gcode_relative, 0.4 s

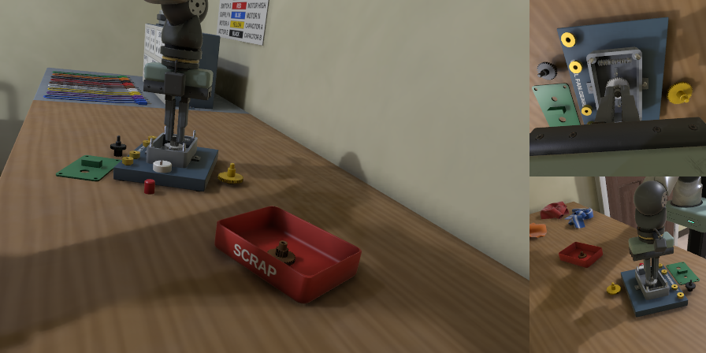R 617 346 66, 0 0 -100, 91 -41 0, 9. Camera 449 -385 256, 42 85 -32, 91 -40 14

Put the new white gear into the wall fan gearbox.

G91 G1 X-0.1 Y0.0 Z-9.5 A0.0 B0.0 C0.0 S0.3
